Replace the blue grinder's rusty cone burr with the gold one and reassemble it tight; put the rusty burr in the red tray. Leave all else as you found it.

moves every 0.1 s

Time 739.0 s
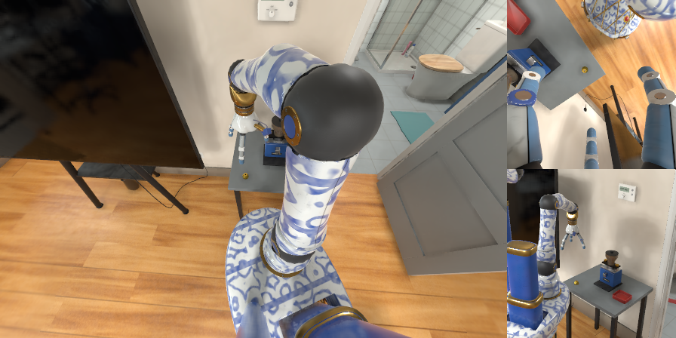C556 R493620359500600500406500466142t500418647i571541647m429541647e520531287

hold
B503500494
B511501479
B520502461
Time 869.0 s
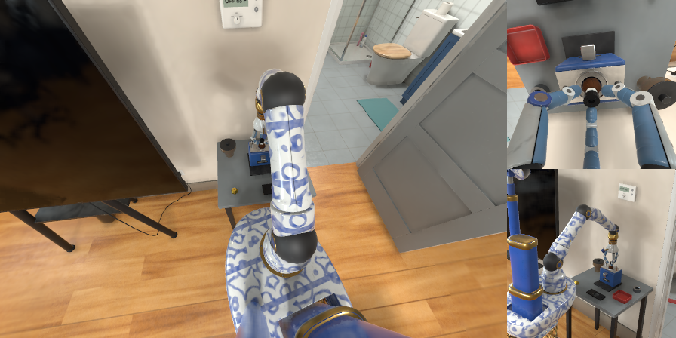C556 R511661402500600500418500557036t500474646i523513646m477513646e516555333

R500500500500557500500
R500500500500557500500
R500500499500557500500
R501500500500557500500
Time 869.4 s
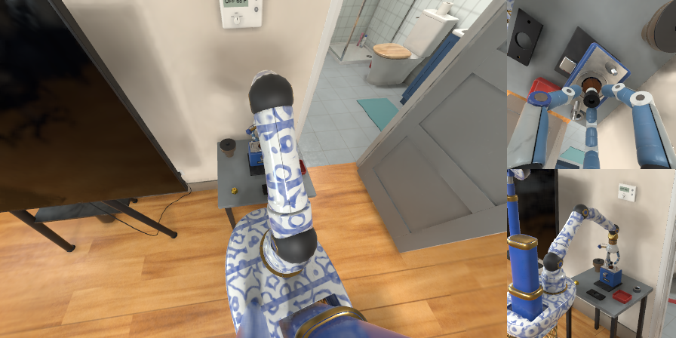C556 R511660402500600500487500599036t500474646i523513646m477513646e510556332

R501500500500557500500
R500500500500557500500
R500500500500556500500
R500500500500557500500
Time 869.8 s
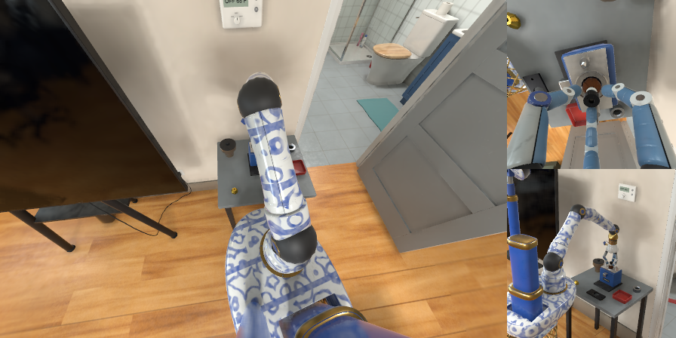C556 R511661402499600500556500583036t500474646i523513646m477513646e504557332

R500500500500557499500
R500500500500557499500
R500499500500557500500
R500500499500557500500e482509499
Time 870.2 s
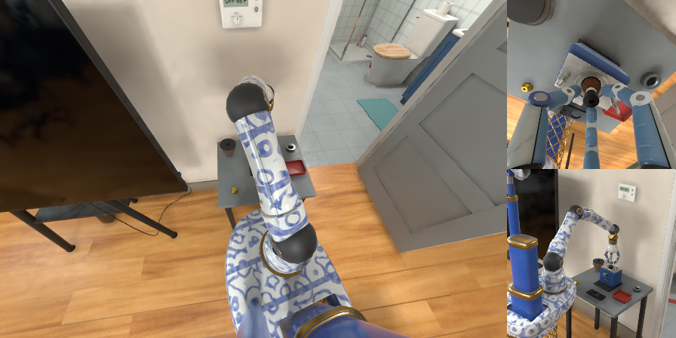C556 R511661402500600500599500513036t500474646i523513646m477513646e497560331

R500500499500557500500
R499500500500557500500
R500500500500557500500
R500500500500556499500
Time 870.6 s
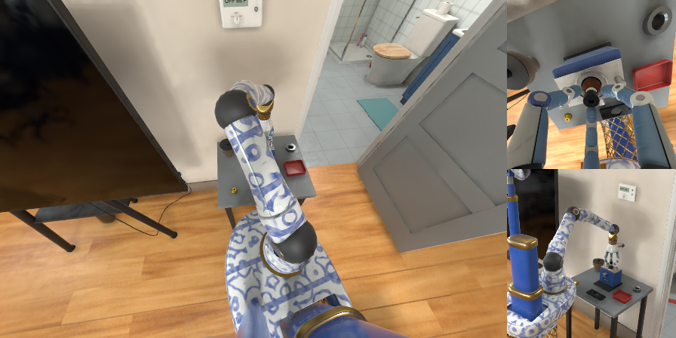C556 R511660402500600500569500428036t500474646i523513646m477513646e490564331

R500500500500556499500
R500500500500557500500t500501500m501500500
R500500500500557500500t500505500i497498500m503498500
R500500500500555500500
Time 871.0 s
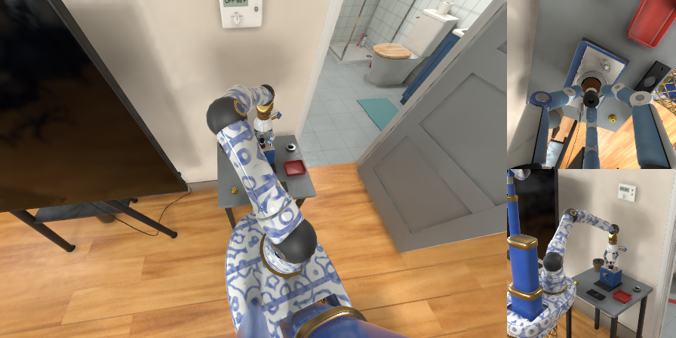C556 R511660402500600500494500400033t500477646i522512646m479513646e485568331

R500500500500538500500t500504500m503498500e490511501
R501500500500516500500t500504500i497499500m504498500
Rt500504500i497499500
Rt500504500i497499500m504498500
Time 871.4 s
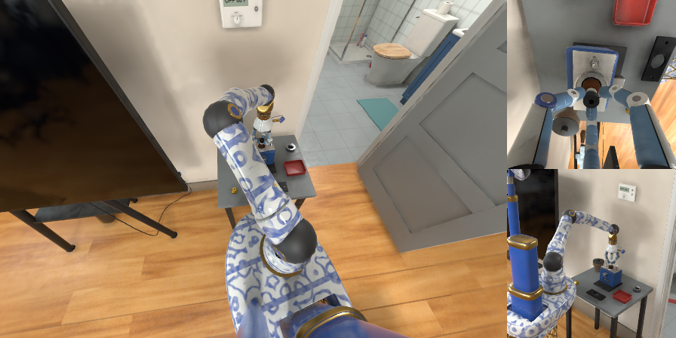C556 R511660402500600500470500405024t500481647i518511646m482510646e482570331

Rt500505500i497498500m504498500
R500500500500499500500t500499500i497498501m499500500
R500500500500482500500i497498501m499500500
R500500500500459500500i499499500
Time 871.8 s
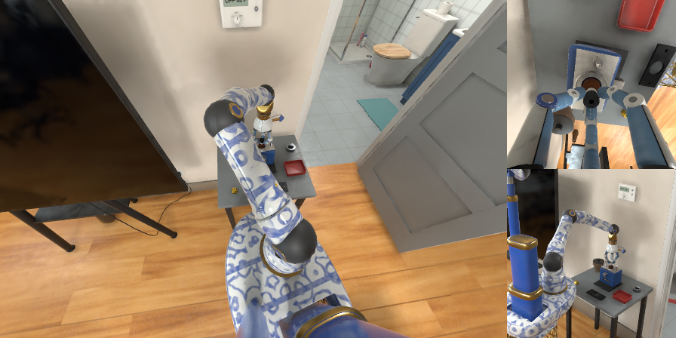C556 R511660402500600500488500401023t500481647i516510647m482510647e483570331

R500499500500446500500t500506498i496497497m506496498
R500499500500443500500t500511496i491494494m511494495
R500500499500443500500t500514495i487493493m515492493
R500499499500443500500
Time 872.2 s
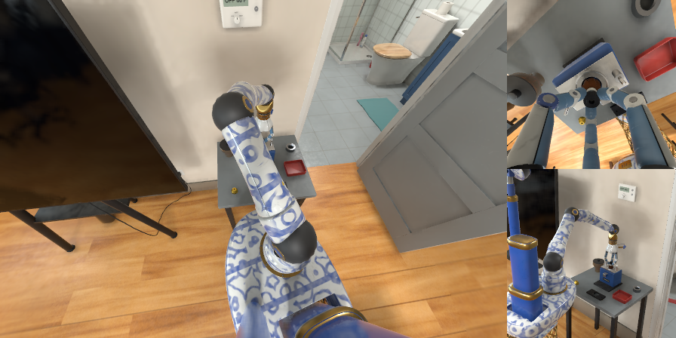C556 R511660402500600500565500424018t500483647i515509646m484508646e489565331

R501499499500443500500i488492494e513491500
R501499499500443500500
R501499500500443500500m513495493
R501499500500443500500
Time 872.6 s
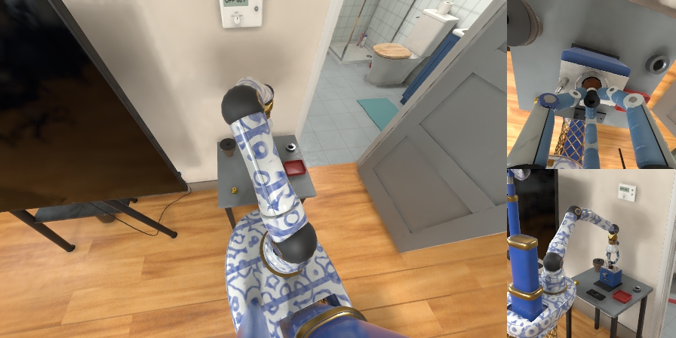C556 R511660402500600500600500497018t500483647i515509646m484508646e495561331

R501499500500443501500
R501499500500443501500
R501499500500443500500
R501499500500443500500
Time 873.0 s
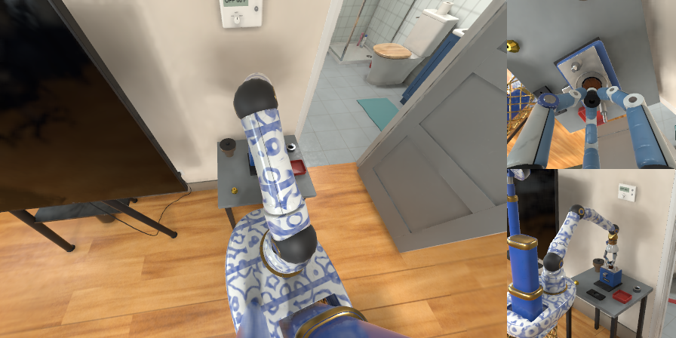C556 R511660402500600500569500572018t500484647i515509646m485508646e502558331

R501499500500443500500
R501499500500443500500e512496502
R500499500500443500500i488491493m514495494
R500499500500443500500
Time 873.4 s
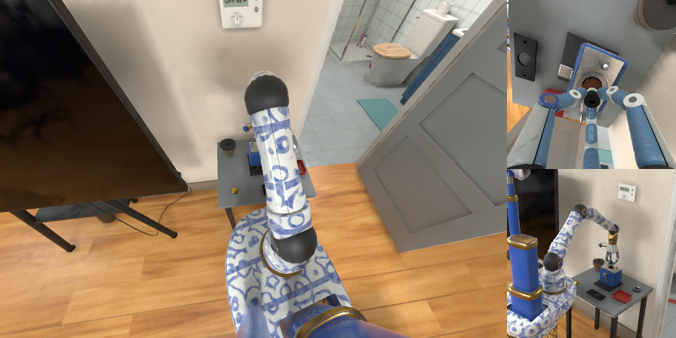C556 R511660402500600500493500600018t500484647i515509646m485509646e508556332

R500499500500443500500
R500500501500443500500
R500500501500443500500
R500499500500443500500t500511494i489492493m514495493
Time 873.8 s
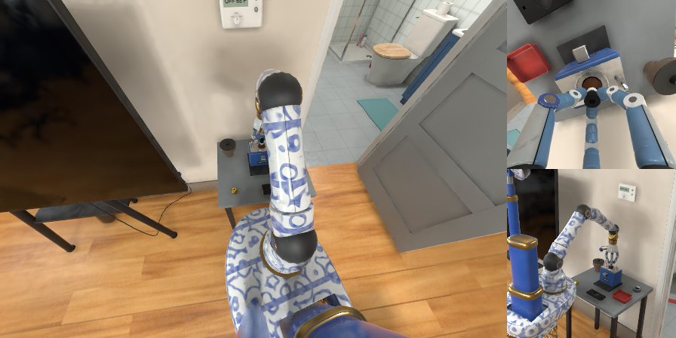C556 R511660402500600500428500569018t500484647i515509646m485509646e514555333

R499499500499443500500
R499499500499443500500i488491493
R499499499500443501500
R500499499500444501500
